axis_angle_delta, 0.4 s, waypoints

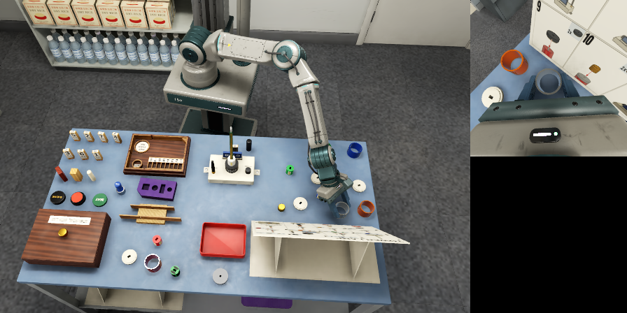R 507 636 41, 36 50 -79, 82 -58 0, 48. Base. Camera 1119 402 1234, -52 -12 -84, -23 97 0

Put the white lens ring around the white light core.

position: -2.0 -10.2 11.1; rotation: -0.07 0.03 1.00 4.2; gripper: 3.9
base: 0.0 0.0 0.0
